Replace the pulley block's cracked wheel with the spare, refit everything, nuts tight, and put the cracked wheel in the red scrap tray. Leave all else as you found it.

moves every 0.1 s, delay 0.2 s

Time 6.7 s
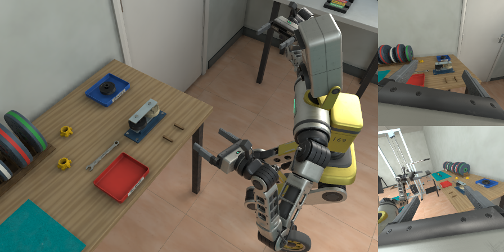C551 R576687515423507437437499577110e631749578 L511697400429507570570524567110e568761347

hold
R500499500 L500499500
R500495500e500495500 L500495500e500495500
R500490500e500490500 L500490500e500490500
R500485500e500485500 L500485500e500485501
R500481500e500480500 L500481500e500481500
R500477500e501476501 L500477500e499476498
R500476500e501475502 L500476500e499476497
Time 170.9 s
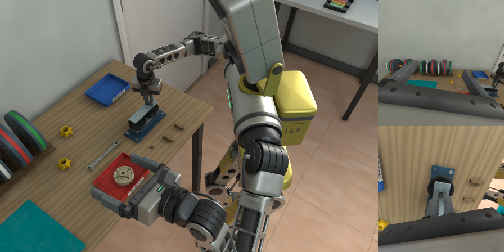C551 R455742479500600500598500481022e507700526 L457640334413507549549524583110e526705298

R500500500500496500500
R500500500500478500500
R500500500500458500500
R500499500500449500500
R500500500500447500500
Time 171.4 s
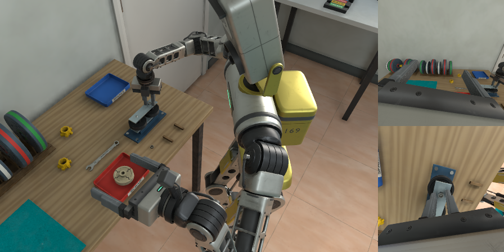C551 R455742479500600500600500505022e507699527 L457641334413507549549524583110e526705298

R500500500500447500500
R500500500500447500500
R499500500499447500500
R500500500499447500500
R500500500500447501500
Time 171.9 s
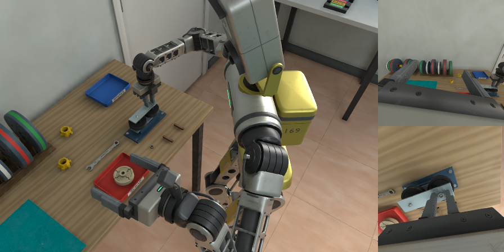C551 R455742479500600500550500587022e506695528 L457640334413507549549524583110e526705298

R500500500500446501500
R500500500500447500500
R500500500500447500500
R500500500500447500500
R500499500500447500500
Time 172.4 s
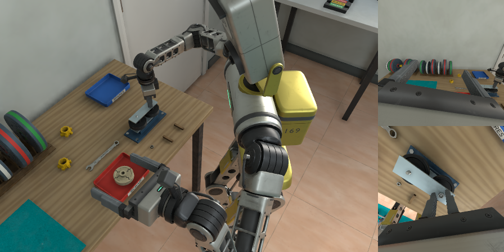C551 R455742479500600500454500589022e505692530 L457640334413507549549524583110e526705298

R500500500500447500500
R500500500500447500500
R500500500500447500500
R500500500500447500500
R500500500500447500500
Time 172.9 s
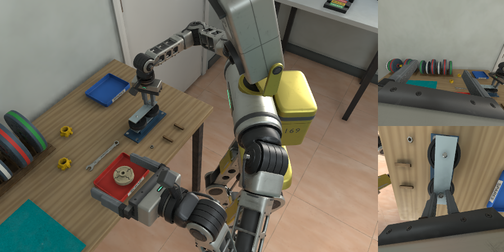C551 R455741479500600500400500508022e505689530 L457640334413507549549524583110e526705298

R500500500500446500500
R500500500500446500500
R500500500500447500500
R500500500500447500500
R500500500500447500500
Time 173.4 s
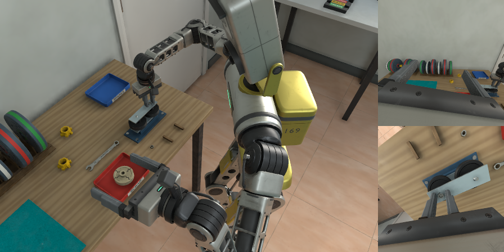C551 R455741479500600500440500420022e505687531 L457640334413507549549524583110e526705298

R500500500500447500500
R500500500500451500500
R500500500500469500500
hold
hold
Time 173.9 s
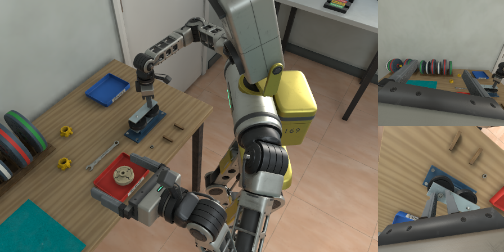C551 R455742479500600500529500404022e504686531 L457640334413507549549524583110e526705298

hold
R500500500500500500478
hold
hold
hold
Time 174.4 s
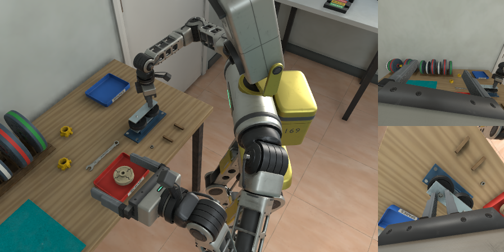C551 R455741479500600500533500406012e504686531 L457640334413507549549524583110e526705298

R500500500500511500500
R500500500500532500500
R500500499500546500500
R500500499500550500500
R500500499500551500500
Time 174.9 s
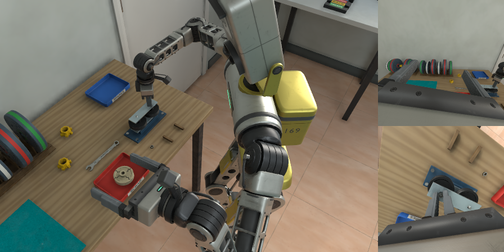C551 R455742479500600500493500400012e504686531 L457640334413507549549524583110e526705298

R500500499500551500500
R500500499500551500500
R500500499500551500500
R500500499500550500500
R500500499500550500500
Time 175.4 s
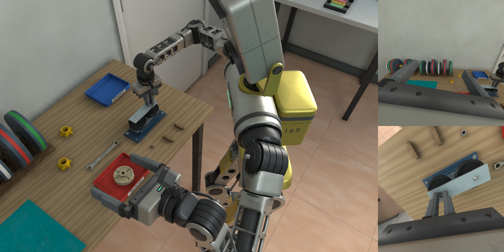C551 R455742479500600500414500449012e505689531 L457640334413507549549524583110e526705298

R500500499500551500500
R500500499499551500500
R500500499499551500500
R499500499500551500500
R499500499500551500500
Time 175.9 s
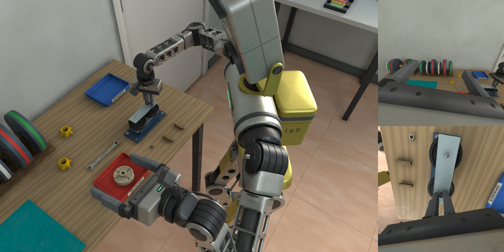C551 R455742479500600500409500542012e505691530 L457640334413507549549524583110e526705298

R499500499500551500500e499501499
R499500499500551500500
R499500499500551500500
R499500499500550501500
R499500499500550501500
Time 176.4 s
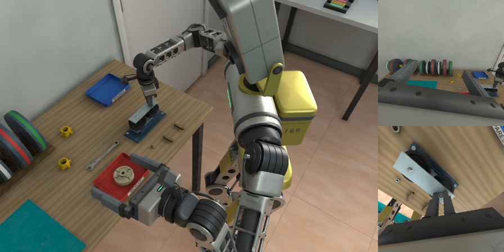C551 R455742479501600500483500598012e505693529 L458640334413507549549524583110e526705297

R499500499500551500500
R499500499500551500500
R499500500500551500500
R499500500500551500500
R499500500500551500500
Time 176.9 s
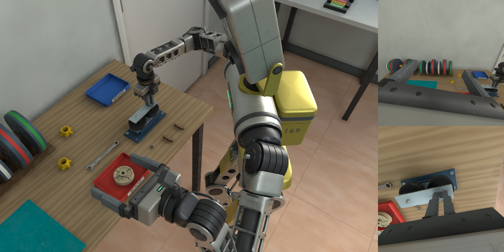C551 R455742479500600500570500571012e506696528 L457640334413507549549524583110e526705297

R499500500500552501500
R500500499500541501500
R500500499500520500500
hold
hold
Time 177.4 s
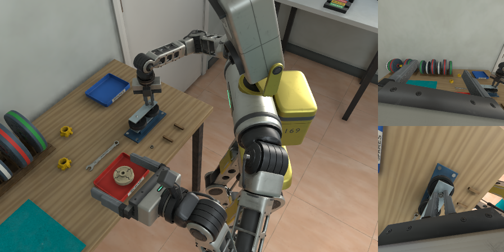C551 R455742479500600500600500505014e507699527 L457640334413507549549524583110e526705297

R500500500500500500510
R500500500500500500508
hold
hold
R500499500
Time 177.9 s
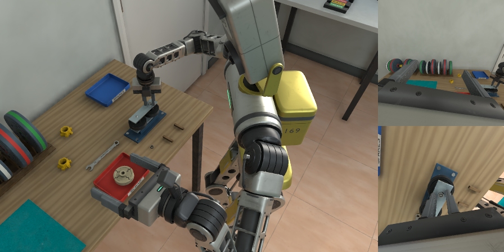C551 R455742479500600500600500504022e507699527 L457640334413507549549524583110e526705297

R500491499500499500500
R500483497500494500500
R501484489500477500500e489492498
R501490481500460500500e485488497
R502497476500451500500e484491494
R502503475500449500503
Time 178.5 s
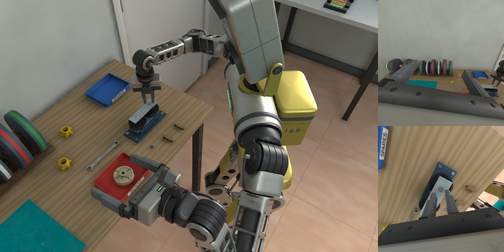C551 R455736475500600500596500528022e502695526 L457641334413507549549524583110e526705297

R502507474500448500500
R502509474500447500500
R502511475500447500500
R502512475500448500500
R502513474499448500500
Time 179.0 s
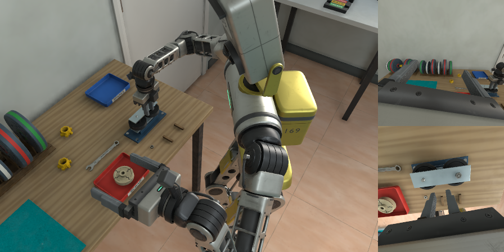C551 R456739461500600500530500596025e494696520 L457641334413507549549524584110e526705297

R502514474500447500500
R502516475500447500500
R502517475500448500503
R502520477499452500500
R502521480499458500500
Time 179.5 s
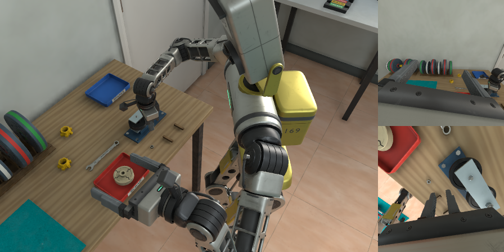C551 R457747447500600501436500577025e487698511 L457641334413507549549524584110e526705297

R501519486500470500500
R501514492500483500500
R500508497500493500500
hold
hold
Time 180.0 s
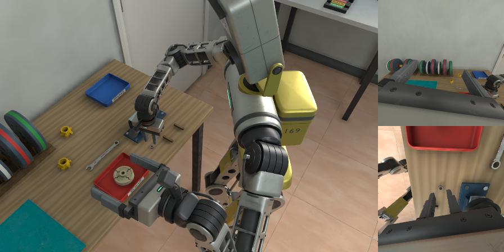C551 R458756439500600500404500529028e485700506 L457641334413507549549524583110e526705297

R500500500500500500500
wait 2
R500506500
R500513501499499500500
R500515501
R500514500
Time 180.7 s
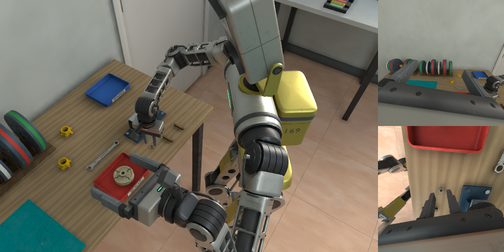C551 R458759439500600500404500528028e486701506 L457641334413507549549524583110e526705297

R501512499
R500510500
R500506501
R500502500
hold
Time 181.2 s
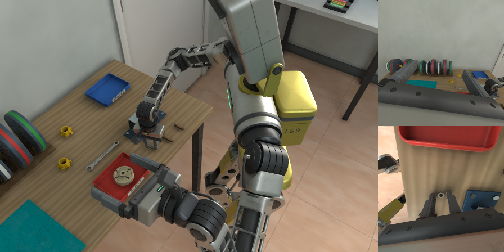C551 R458765439500600500404500527028e487704505 L457640334413507549549524583110e526705297

R500500500500500500472
hold
hold
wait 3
R500490500
R499480501500498500500
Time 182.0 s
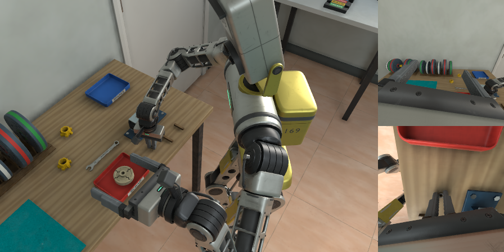C551 R458765439500600500404500527012e487704505 L457640334413507549549524583110e526705297

R496472504500488500500
R494468508500476500500
R491468513500463500500
R489471516500453500500
R488476517501449500500
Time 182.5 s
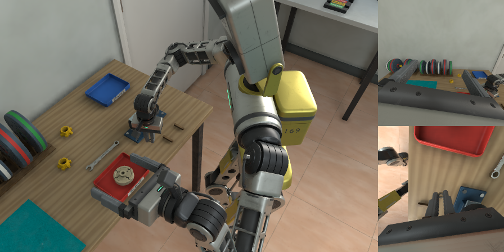C551 R456752442500600499400500502012e484695509 L457640334413507549549524583110e526705297

R488480517501448500500
R487483518500449500500
R487486518500449499500
R488488518500448500500
R488490517500449500500
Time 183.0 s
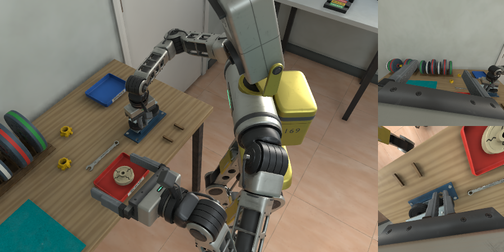C551 R449740451500600500441500419012e484685515 L457640334413507549549524583110e526705297

R488493516500453500500
R490497514501458500500
R493502510500470500500
R496506506500482500500
R498505503500492500500
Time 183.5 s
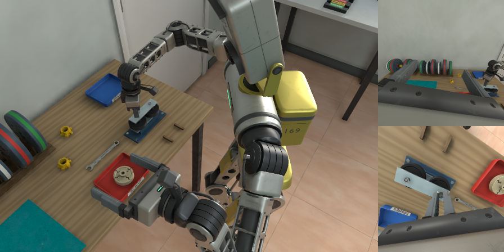C551 R443737460500600500523500403012e486681518 L457640334413507549549524583110e526705297

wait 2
R500500500500500500500
hold
R500501500
R500503500
R500506500
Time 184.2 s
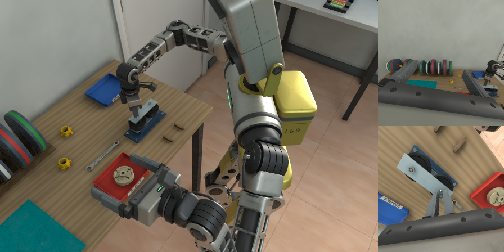C551 R442738461500600500533500406012e486681518 L457640334413507549549524583110e526705297

R500506500
R500505499
hold
R500501500500503501500
R500501500500521501500
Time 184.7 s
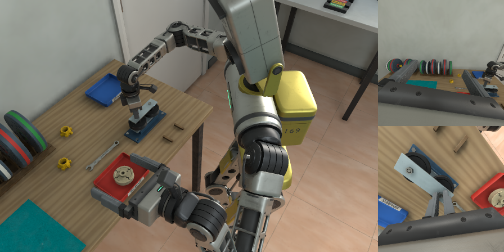C551 R443741461500600500533500406012e486682518 L458640334413507549549524583110e526705297

R500501500500541500500
R500501500500550500500
R500501500500552500500
R500501500500552500500
R500501500500552500500
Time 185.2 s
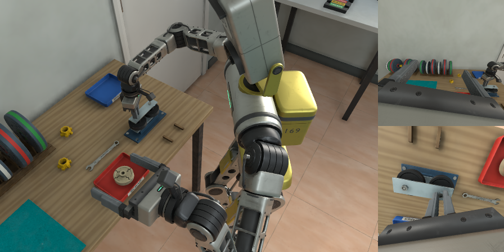C551 R443741461500600500464500407012e487684518 L458640334413507549549524583110e526705297

R500501500500552500500
R500501500500552500500
R500501499500552500500
R500501499500552500500
R500501499500552500500
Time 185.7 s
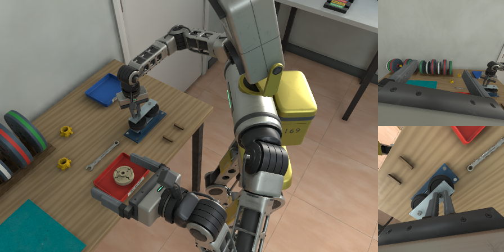C551 R443741461500600500402500479012e487687517 L458640334413507549549524583110e526705297

R500501499500552500500
R500501500500552500500
R499501500500552500500e501502500
R499501499500552500500
R499501499500552500500
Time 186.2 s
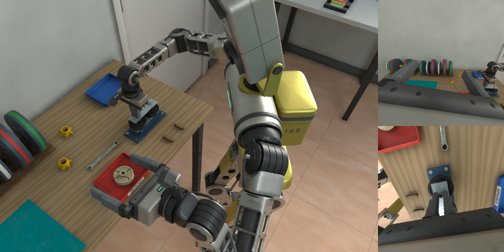C551 R443741461500600500428500570012e488689517 L458640334413507549549524583110e526705297

R499501500500552500500
R499501500500552501500
R499501500500552501500
R499501500500552500500
R499501500500552500500
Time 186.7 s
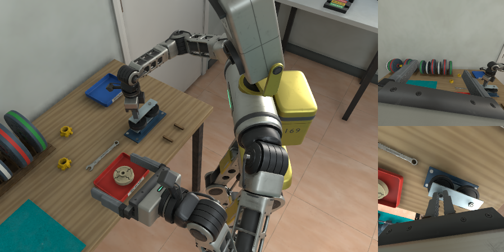C551 R443741461500600500518500598012e489692516 L458640334413507549549524583110e526705298

R499501500500552500500
R499501500500552500500
R499501500500552500500
R499501500500552501500
R499501500500548500500
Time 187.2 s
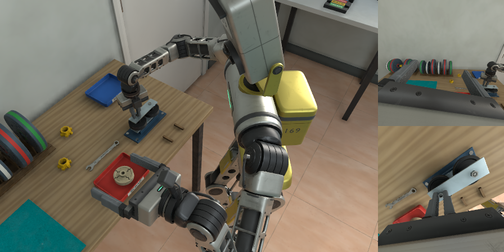C551 R443741461500600500592500539012e489696515 L458640334413507549549524583110e526705298

R500501500500530500500
hold
hold
R500501500500500500500
R500501500500500500510
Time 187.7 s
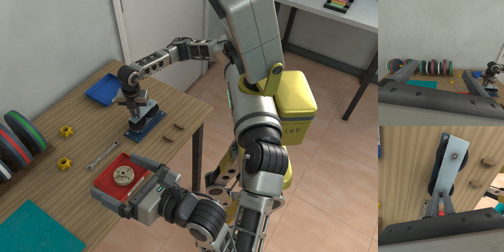C551 R443741461500600500600500494012e490698514 L457640334413507549549524583110e526705298

hold
hold
hold
R499499500500496500500
R499499500500478500500
R500500500500458500500
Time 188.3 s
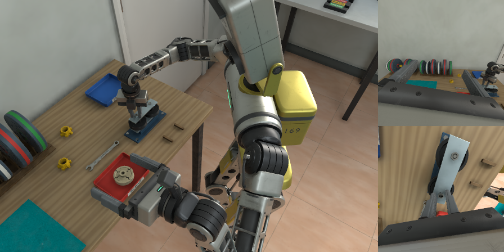C551 R443741461500600500600500495022e490698514 L457640334413507549549524583110e526705298

R500500500500449500500
R500500500500447500500
R500500500500447500500
R500500500500447500500
R500499500500446500500
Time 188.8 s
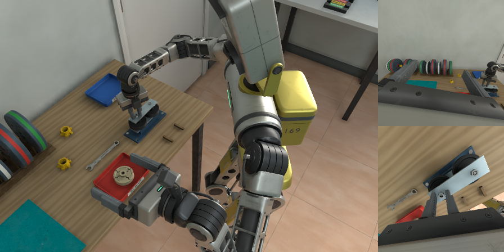C551 R442741461500600500572500570022e489694515 L457640334413507549549524583110e526705298

R500500500500446500500
R500500500499447500500
R500500500499447500500
R500499500500447500500
R500500500500447500500
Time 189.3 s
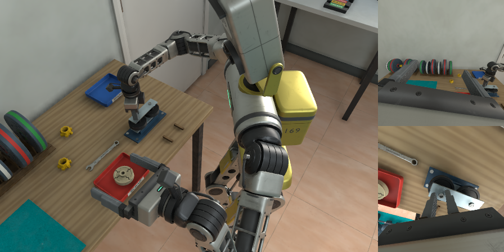C551 R442741461500600500479500598022e488690517 L457640334413507549549524583110e526705298

R500500500500447500500
R500500501500447500500
R500500500500447500500
R500500500500447500500
R500500500500447500500
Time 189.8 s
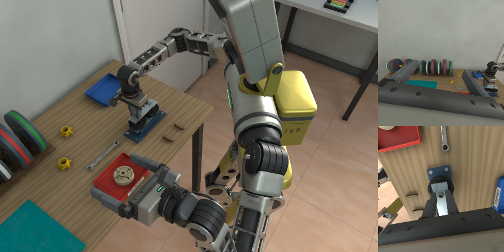C551 R443741461500600500406500535022e487688517 L457640334413507549549524583110e526705298

R500500500500447500500
R500499500500447500500
R500500500500447500500
R500500500500447500500
R500500500500447500500
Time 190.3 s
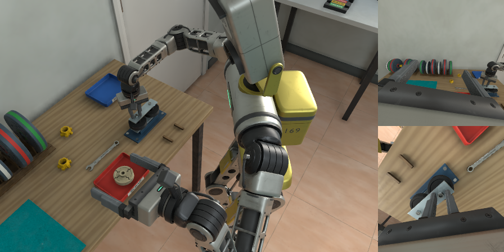C551 R442741461500600500420500440022e487685518 L457640334413507549549524583110e526705298

R500500500500446500500
R500500500500446499500
R500500500500447499500
R500499500500451500500
R500500500500469500500
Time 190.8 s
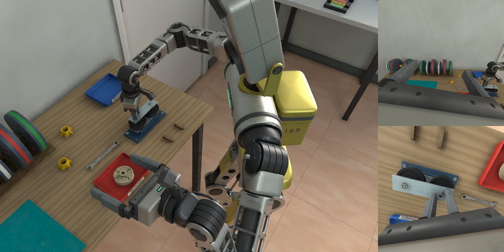C551 R442741461500600500509500400022e486683518 L457640334413507549549524583110e526705298

hold
hold
hold
R500500500500500500478
hold
hold
